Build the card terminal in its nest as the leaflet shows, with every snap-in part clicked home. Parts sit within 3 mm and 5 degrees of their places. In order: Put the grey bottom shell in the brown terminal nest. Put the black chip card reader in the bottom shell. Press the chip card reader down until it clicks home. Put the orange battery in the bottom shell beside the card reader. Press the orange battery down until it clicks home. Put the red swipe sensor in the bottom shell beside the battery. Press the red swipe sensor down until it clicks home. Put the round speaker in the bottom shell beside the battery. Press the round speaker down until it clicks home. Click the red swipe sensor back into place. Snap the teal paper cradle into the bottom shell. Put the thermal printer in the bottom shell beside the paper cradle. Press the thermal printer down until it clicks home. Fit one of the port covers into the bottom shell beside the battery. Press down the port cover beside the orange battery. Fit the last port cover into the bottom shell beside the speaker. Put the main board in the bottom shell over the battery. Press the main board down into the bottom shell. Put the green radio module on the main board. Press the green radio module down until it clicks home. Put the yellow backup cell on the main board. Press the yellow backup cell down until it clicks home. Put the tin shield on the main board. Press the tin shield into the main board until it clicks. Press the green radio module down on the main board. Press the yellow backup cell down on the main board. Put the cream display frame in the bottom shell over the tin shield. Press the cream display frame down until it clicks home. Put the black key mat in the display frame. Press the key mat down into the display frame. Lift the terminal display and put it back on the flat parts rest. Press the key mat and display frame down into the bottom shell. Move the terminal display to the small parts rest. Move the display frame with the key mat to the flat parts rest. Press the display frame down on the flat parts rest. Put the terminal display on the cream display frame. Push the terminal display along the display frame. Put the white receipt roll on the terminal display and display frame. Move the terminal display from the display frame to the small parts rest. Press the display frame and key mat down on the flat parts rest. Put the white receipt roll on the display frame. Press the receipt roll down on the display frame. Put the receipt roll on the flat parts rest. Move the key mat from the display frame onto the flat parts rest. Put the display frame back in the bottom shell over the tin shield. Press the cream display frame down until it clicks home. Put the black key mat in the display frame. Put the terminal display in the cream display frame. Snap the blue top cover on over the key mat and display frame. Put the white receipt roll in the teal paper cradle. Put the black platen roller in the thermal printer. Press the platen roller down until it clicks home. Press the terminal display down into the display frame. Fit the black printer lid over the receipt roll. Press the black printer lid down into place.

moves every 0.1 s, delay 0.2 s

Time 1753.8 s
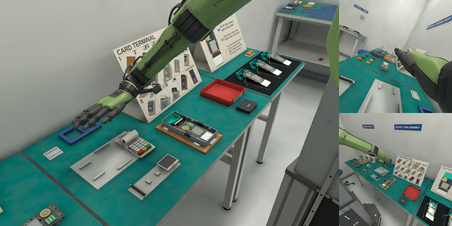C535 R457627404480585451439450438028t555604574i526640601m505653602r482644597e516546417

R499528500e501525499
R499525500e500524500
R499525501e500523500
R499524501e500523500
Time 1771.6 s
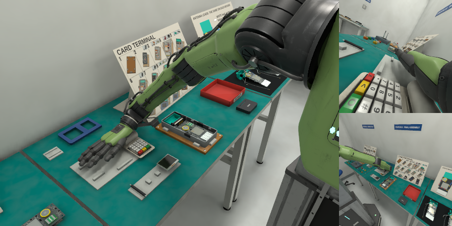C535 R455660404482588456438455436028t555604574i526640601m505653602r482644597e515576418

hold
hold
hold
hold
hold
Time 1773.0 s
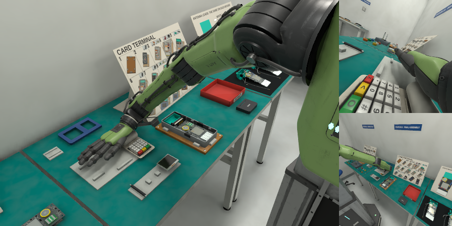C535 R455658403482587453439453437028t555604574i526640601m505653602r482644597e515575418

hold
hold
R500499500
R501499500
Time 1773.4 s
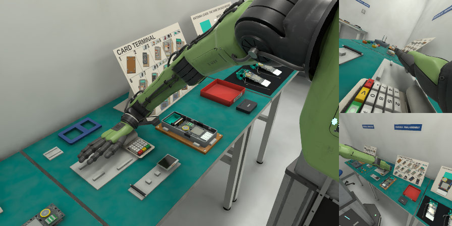C535 R455657402480585452439451438028t555604574i526640601m505653602r482644597e515575417

R502499501
R503500503
hold
R501500501
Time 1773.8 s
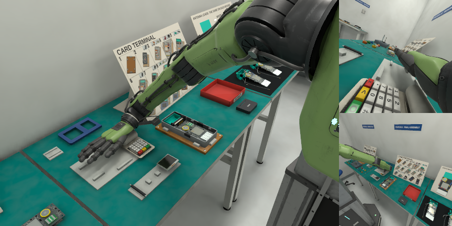C535 R456656403480585452439451438028t555604574i526640601m505653602r482644597e515575417

R500500500
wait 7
R500503500
R500509500e500510499
R500513500e500514499
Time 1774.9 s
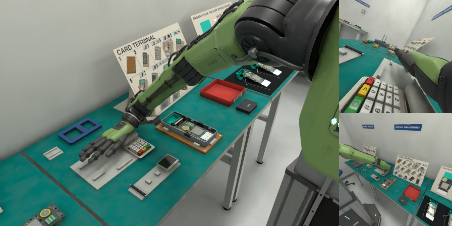C535 R456657404480585452439451438028t555604574i526641601m505653602r482644597e515575417

R500512499i500499500
Ri501503496
hold
R501504494494501503500
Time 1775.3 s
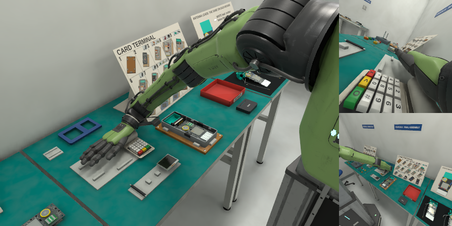C535 R456660405482588456438455435027t555604574i526639603m505653602r482644597e515577418

hold
R502502493i500499500
Ri500503496
hold
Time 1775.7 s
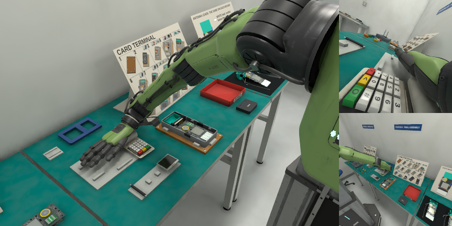C535 R456661406483589458437458435028t555604574i527641601m505653602r482644597e515576419

hold
hold
hold
Ri500499500
R503496491i500503496e502510491
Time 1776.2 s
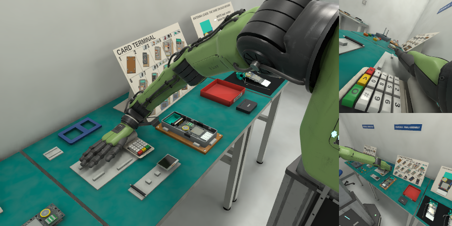C535 R456661406483590460437458435028t555604574i526641600m505653602r482644597e515576419

R503490491e502504491
R503485491e502500491
R503486494
Ri500499500
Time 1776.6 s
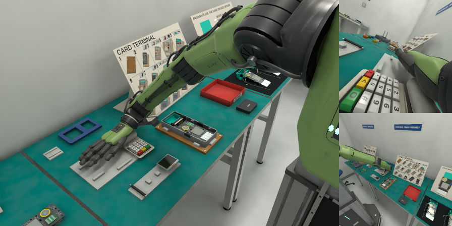C535 R455659405482588456437455436028t555604574i526641601m505653602r482644597e515575418

Ri501503496
hold
hold
Ri500503496
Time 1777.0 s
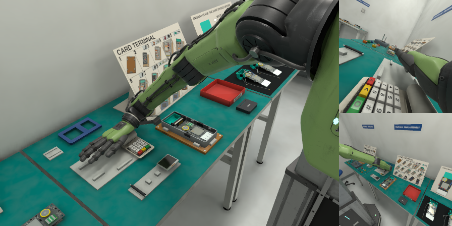C535 R456656403480586452439451438028t555604574i526640602m505653602r482644597e515575417

hold
Ri500499500
Ri500503496
hold
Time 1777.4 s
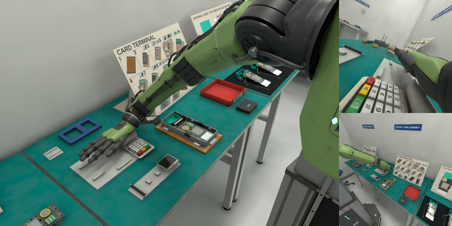C535 R456656403480585452439451438028t555604574i526641601m505653602r482644597e515575417

hold
R499500500
R497500500500501500500
Ri500499500
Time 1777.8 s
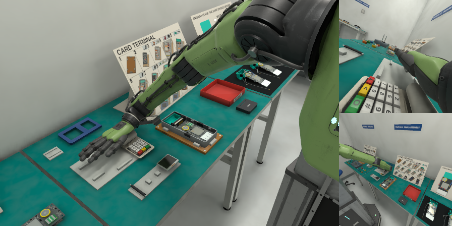C535 R456656404480585452439451438028t555604574i526641600m505653602r482644597e515575417

Ri501503496
hold
hold
R500502500
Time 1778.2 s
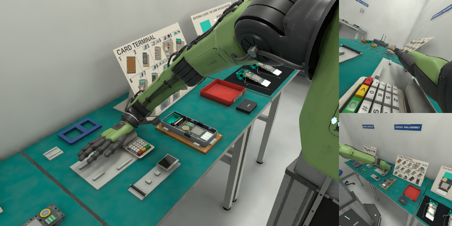C535 R455656404480585452438451439028t555604574i526640602m505653602r482644597e515575416

R500507500i500499500e500507500
R500512500i500502497e500512500
R500512500i500503496e500512500
R501510497
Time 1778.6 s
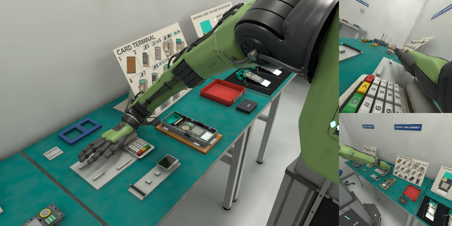C535 R455658404480586452438451438027t555604574i526639602m505653602r482644597e515576416

hold
hold
hold
hold
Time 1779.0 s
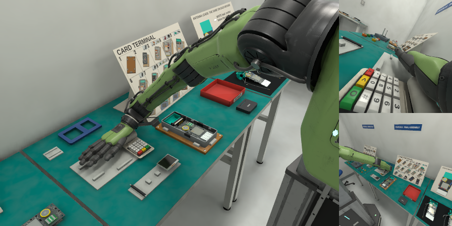C535 R455661406482589459436458436028t555604574i526640601m505653602r482644597e515577418

hold
hold
hold
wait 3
R502497491
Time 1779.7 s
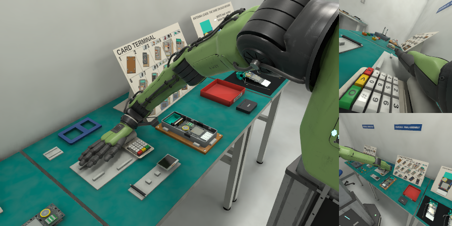C535 R455661406482590460436459435028t555604574i526640601m505653602r482644597e515576419

R502493491e502507491
R503490491e502504491
hold
hold
hold
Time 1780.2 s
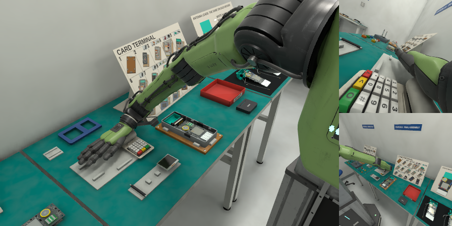C535 R454659405482588456437455437028t555604574i526640601m505653602r482644597e515575418

R501499498
hold
hold
R501503499e500505498
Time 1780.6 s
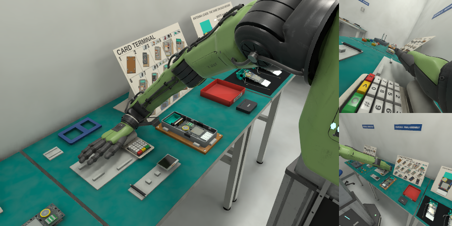C535 R455658404480586453438452438028t555604574i526640601m505653602r482644597e515576417

R501507499e500510498
R501510499e501512498
hold
hold
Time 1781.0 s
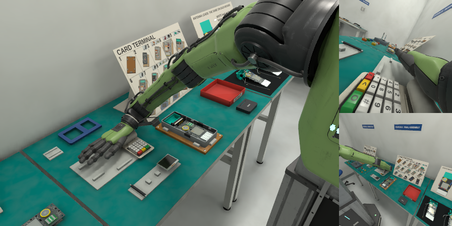C535 R455659404481587454438453437028t555604574i526640601m505653602r482644597e515577417

hold
R502502493
hold
hold
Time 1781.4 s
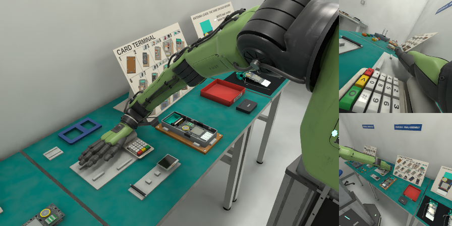C535 R455661406482589459436458436028t555604574i526640601m505653602r482644597e515576418

hold
hold
hold
hold
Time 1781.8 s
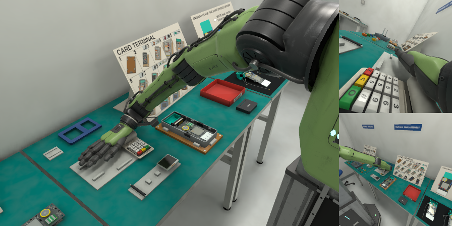C535 R455661406482589459436458436028t555604574i526640601m505653602r482644597e515576418

hold
R503499492
R503495493e502507492
R502492493e502504492
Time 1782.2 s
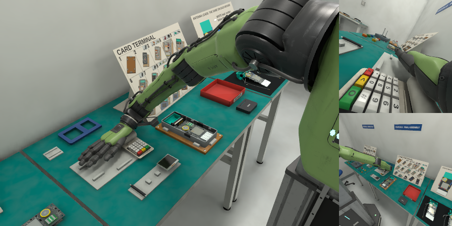C535 R455661406482589458437457436028t555604574i526640601m505653602r482644597e515576418

R502494495
hold
hold
hold
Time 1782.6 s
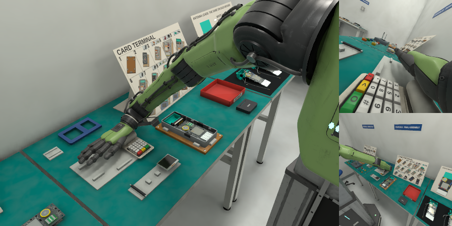C535 R455658404481586453438452438028t555604574i526641601m505653602r482644597e515576417

hold
hold
R501504499i500499500e501506498
R501509499i500503496e501511498
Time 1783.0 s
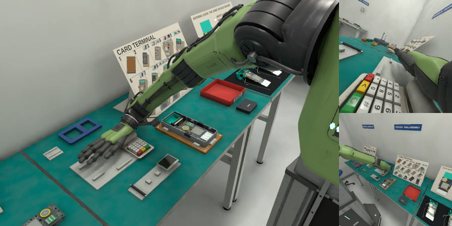C535 R455658404480586453438452438028t555604574i526641601m505653602r482644597e515576417

R501510499
hold
hold
Ri501503496
